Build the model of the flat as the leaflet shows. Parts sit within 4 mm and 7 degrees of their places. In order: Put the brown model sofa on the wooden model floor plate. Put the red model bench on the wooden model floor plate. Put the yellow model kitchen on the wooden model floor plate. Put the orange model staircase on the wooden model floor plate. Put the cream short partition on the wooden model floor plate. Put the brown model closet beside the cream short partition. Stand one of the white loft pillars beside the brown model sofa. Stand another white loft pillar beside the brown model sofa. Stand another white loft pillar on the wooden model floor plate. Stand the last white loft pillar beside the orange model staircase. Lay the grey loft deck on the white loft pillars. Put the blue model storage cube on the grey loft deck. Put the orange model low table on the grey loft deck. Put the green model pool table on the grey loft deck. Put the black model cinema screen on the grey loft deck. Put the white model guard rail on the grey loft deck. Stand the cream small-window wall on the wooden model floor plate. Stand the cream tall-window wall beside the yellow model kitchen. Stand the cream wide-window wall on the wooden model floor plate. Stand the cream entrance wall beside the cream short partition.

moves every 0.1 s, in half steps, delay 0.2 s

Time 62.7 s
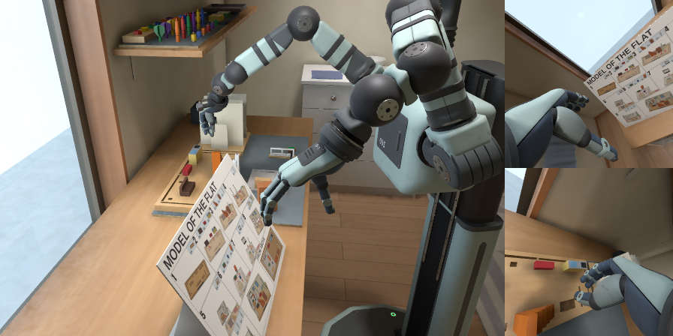C527 R463632578503600498452503588015t513525605i520553606m505554605r492534555e533544549 L516590390501600501599499510081t513510603i518411604m503411605r489410602e569524445

R508512607510544505500
R508514607511544504500
R508516607513544502500
R508516597511540501500
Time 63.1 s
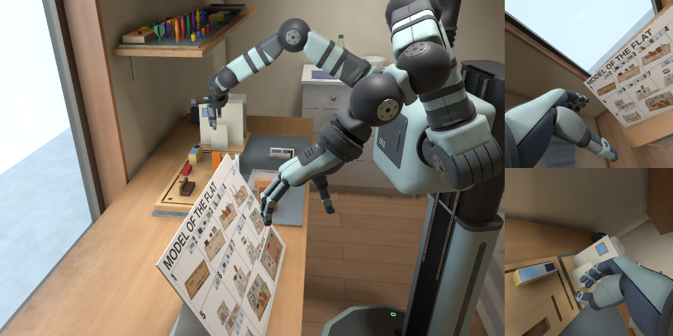C527 R464635602500600506484494598015t513525605i520553606m505554605r492534555e527555554 L516590390501600501599499510081t513510603i518411604m503411605r489410602e569524445

R507516587510536502500
R505514567507528502500
R504514544506518500500
R504506520503510500500
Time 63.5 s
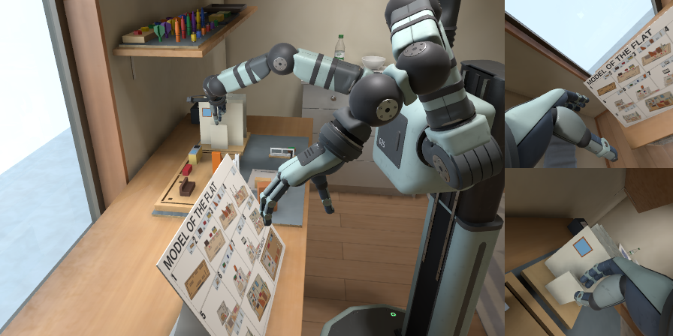C527 R465640621502599512511488599015t513525605i520553606m505554605r492534555e521572559 L516590390501600501599499510081t513510603i518411604m503411605r489410602e569524445

hold
hold
R503498497
hold
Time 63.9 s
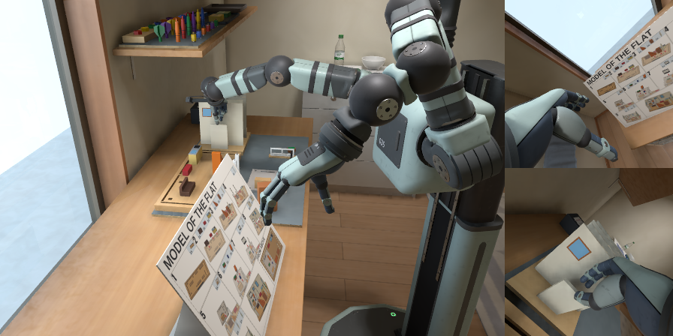C527 R465641624503599513515487598015t513525605i520553606m505554605r492534555e520577559 L516590390501600501599499510081t513510603i518411604m503411605r489410602e569524445

hold
R503508497
R503516495503502500500
R503520497
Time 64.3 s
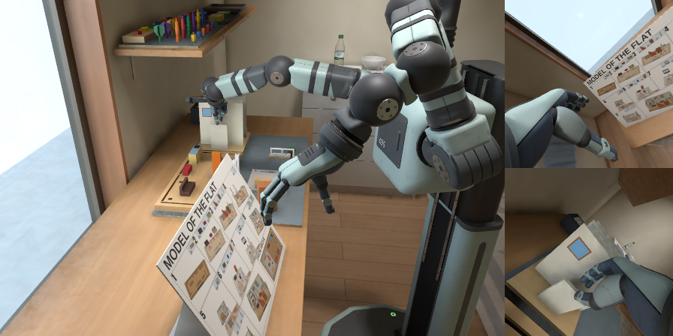C527 R465642624503599513515487598015t513525605i520553606m505554605r492534555e520578559 L516590390501600501599499510081t513510603i518411604m503411605r489410602e569524445

R503518497t500501500i500499500m500499500
R504514499
R504510499
hold
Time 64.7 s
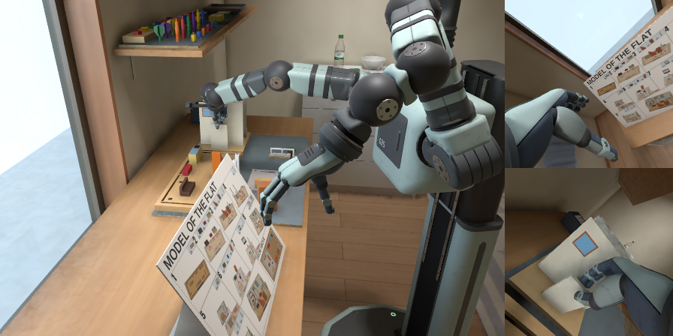C527 R465646624503599514516486598014t513526605i520553606m505553605r492534555e519581559 L516590390501600501599499510081t513510603i518411604m503411605r489410602e569524445

hold
Rt500502500i500497500m500498500
Rt500505500i500494500m500495500
Rt500505500i500494500m500495500
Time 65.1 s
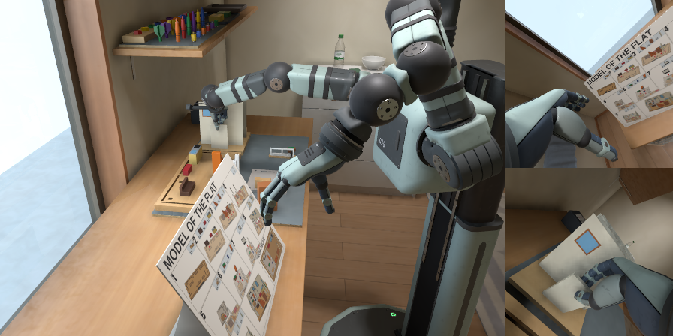C527 R465647624503599514516486598013t513527605i520552606m505552605r492534555e519582559 L516590390501600501599499510081t513510603i518411604m503411605r489410602e569524445

Rt500505500i500493500m500495500
Rt500505500i500494500m500495500
Rt500500499i500498499m500494500
Rt500505498i499495498m500498499
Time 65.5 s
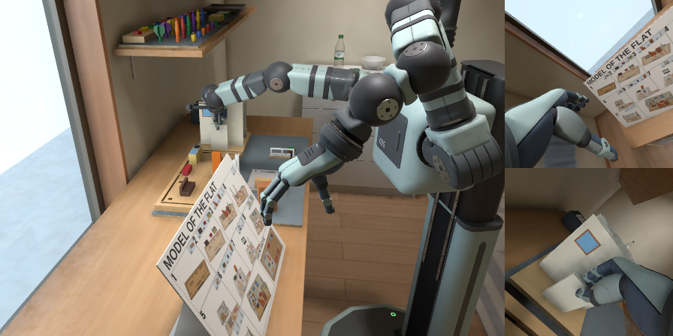C527 R465646624503599514516486598003t513530605i520546607m505547606r492534555e519582559 L516590390501600501599499510081t513510603i518411604m503411605r489410602e569524445

Rt501511496i499495498m500498498r500500499
Rt501517494i499495498m500498497r500500497
Ri499496498
Rt502515495
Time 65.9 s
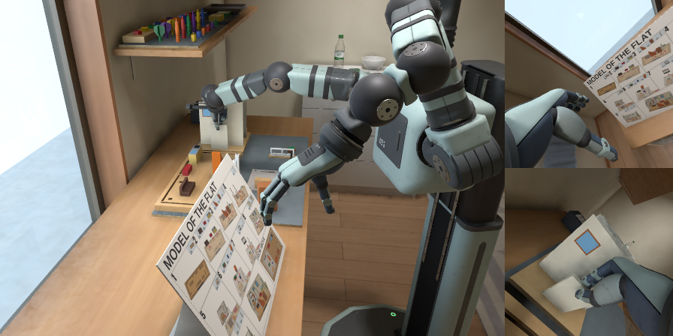C527 R465646624503599514516486598002t513529605i520543606m505545605r492534554e519582559 L516590390501600501599499510081t513510603i518411604m503411605r489410602e569524445

Rr500500498
hold
hold
Rr500500498
hold
hold
R506498498m499498499r500501498
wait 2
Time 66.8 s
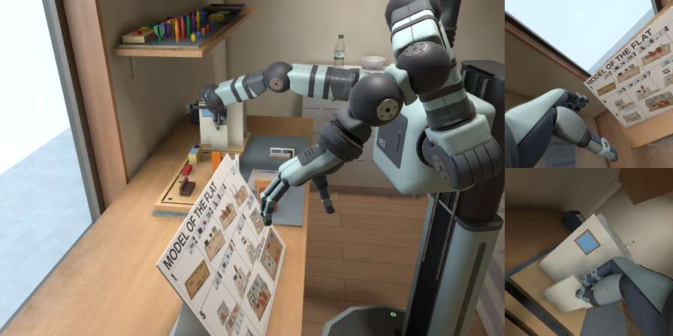C527 R465647624503599514516486598002t513530605i520543606m506545604r492534549e519581559 L516590390501600501599499510081t513510603i518411604m503411605r489410602e569524445

hold
R503492503r500501499
R502484506
R504474505
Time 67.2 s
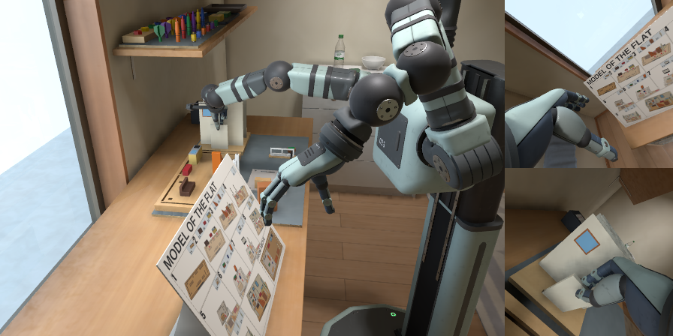C527 R465646624503599514516486598002t513530605i520543606m505545604r492535548e519581559 L516590390501600501599499510081t513510603i518411604m503411605r489410602e569524445

R506468498
R508466482
R511468464498500501500
R515474439497500500500
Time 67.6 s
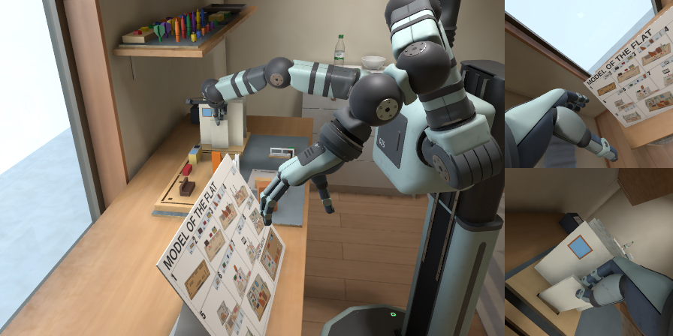C527 R466640623503599514516486598001t512530605i520543606m505546605r492536547e520576559 L516590390501600500599499510081t513510603i518411604m503411605r489410602e569524445

R521482418497500500500
R523490411497500500500
R522498419497500500500
R517510440
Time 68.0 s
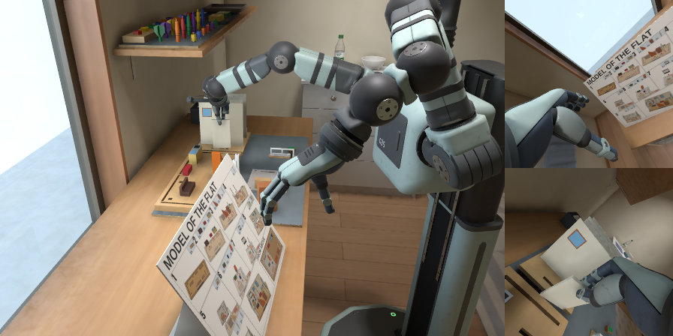C527 R469637608502599512516488598001t512530605i520543606m505546605r492536547e522563552 L516590390501600501599499510081t513510603i518411604m503411605r489410602e569524445

R510516462
R507512483
hold
hold
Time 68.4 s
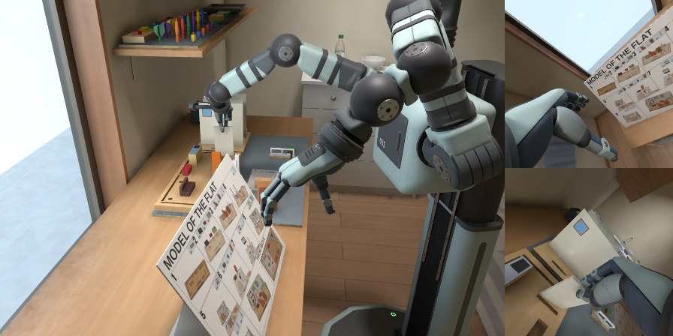C527 R472639598503599511516488598001t512530605i520543606m505546605r492536547e523561549 L516590390501600501599499510081t513510603i518411604m503411605r489410602e569524445

hold
R503500500496508501500t504515495i499496498m500497499
R500502500493518501500
R501502502496520501500
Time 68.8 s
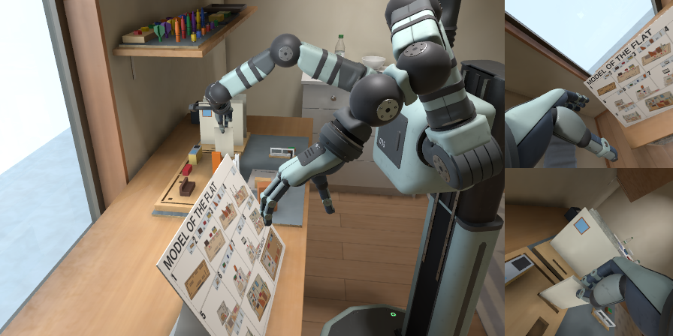C527 R472639598503599510518490598001t512530605i520543606m505546605r492536547e523561549 L516590390501600501599499510081t513510603i518411604m503411605r489410602e569524445

R500500500496516501500
hold
hold
hold
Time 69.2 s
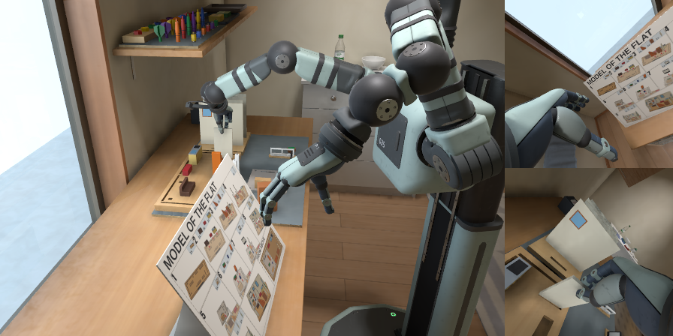C527 R471640598503600506529493595001t512530605i520543606m505546605r492536547e521566549 L516590390501600501599499510081t513510603i518411604m503411605r489410602e569524445

R504500499500502497500
R504500499500504497500
hold
hold
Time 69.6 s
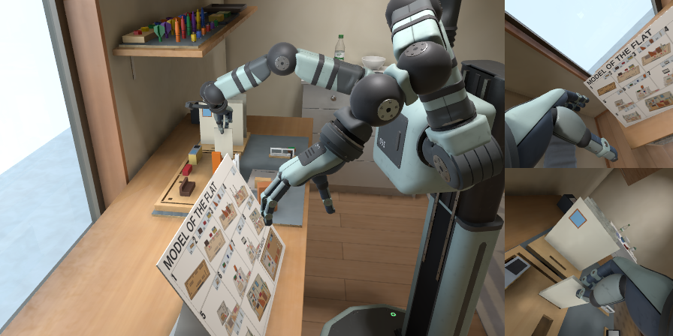C527 R472640598505600506530493595001t512530605i520543606m505546605r492536547e521567548 L516590390501600501599499510081t513510603i518411604m503411605r489410602e569524445

hold
R503500500
R503502500
R503506500
R503510497
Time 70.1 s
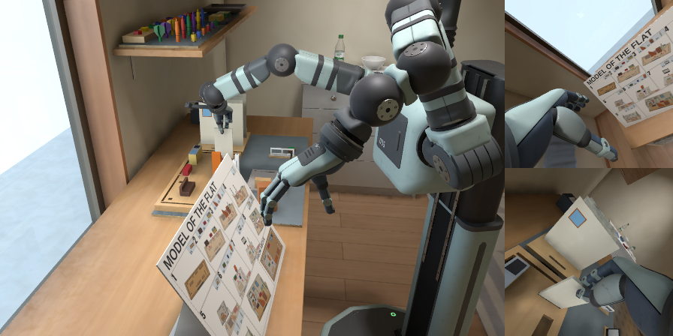C527 R471640598504600506530493595001t512530605i520543606m505546605r492536547e521567548 L516590390501600501599499510081t513510603i518411604m503411605r489410602e569524445

hold
hold
R503498500
hold
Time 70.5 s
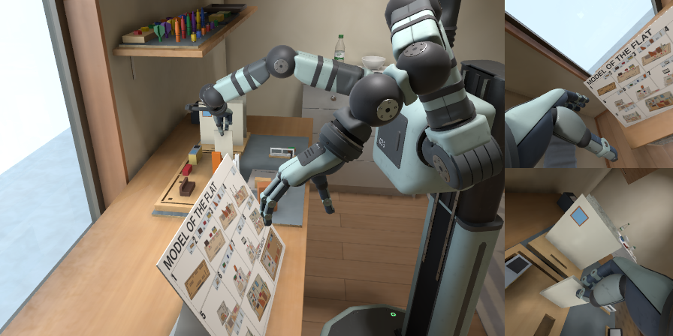C527 R471642598504600506530493595001t512530605i520543606m505546605r492536547e520568548 L516590390501600501599499510081t513510603i518411604m503411605r489410602e569524445

hold
R504504499
R504512499t505515495
R503514500
R503510500t503512496i499497499m500497499
Rt501504499i500499500m500499500
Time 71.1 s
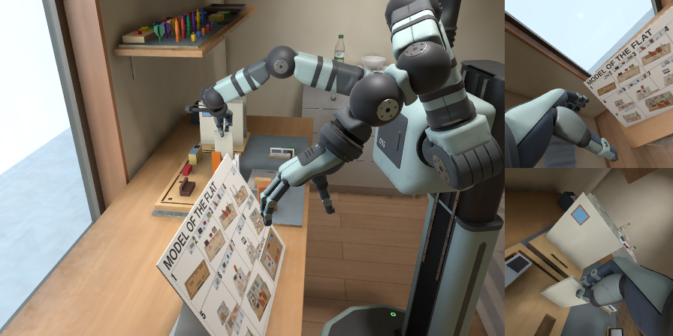C527 R472644598505600506530493595001t513530605i520543606m505546605r492536547e520569549 L516590390501600501599499510081t513510603i518411604m503411605r489410602e569524445

Rt499500500i500501500m500501500
Rt500499500
Rt500499500m500501500
R502500499i500502501m500502500
